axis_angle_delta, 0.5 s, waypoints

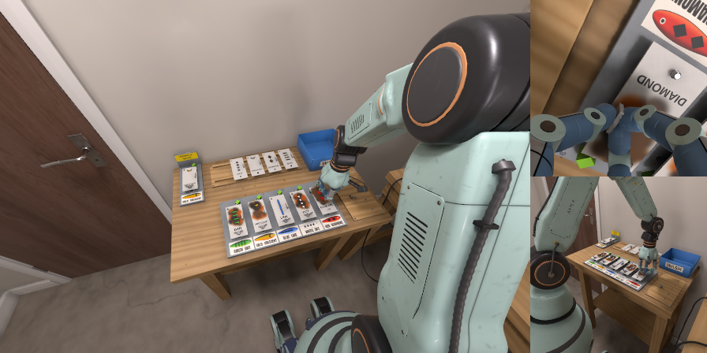R 379 -141 34, 0 0 -100, 1 100 0, 1, tips 0 -10 147, 5 4 146, -7 5 145. Base. Head -16 50. Camera 49 189 621, 62 -18 -77, -28 -96 0

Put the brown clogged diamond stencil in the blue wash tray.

position: 0.0 0.0 2.3; gripper: 0.0; thumb: 0.0 1.4 -0.8; index: -1.3 -1.0 -1.0; middle: 1.4 -0.9 -1.0
base: 0.0 0.0 0.0
head: -0.1 -0.1
